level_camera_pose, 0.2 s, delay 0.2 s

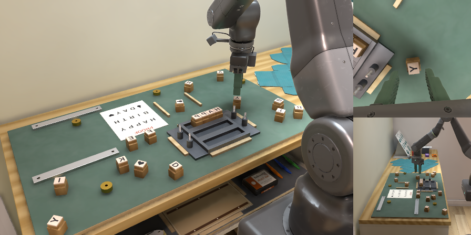R 174 447 893, 0 100 0, 27 0 96, 42. Base. Camera 528, -2 52 85, 100 3 0
R544612473500600500527500596042 B500500500

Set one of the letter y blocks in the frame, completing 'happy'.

R544612474500600500525501597042
